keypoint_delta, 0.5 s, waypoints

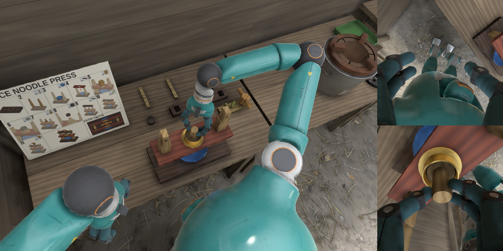R 89 791 382, -8 96 -27, 94 -1 -34, 20, tips 0 -18 145, 12 19 146, -12 20 146. L -114 617 77, 0 100 -1, 35 1 94, 71, tips 0 45 146, 12 -43 147, -12 -43 147. Base. Camera 1020, 8 89 45, 100 -9 0

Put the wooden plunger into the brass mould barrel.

R500512500514500495486500505t500518493i500487496m500483494 L500500500502500504499500496t500500500i500500500m500500500 B500500500
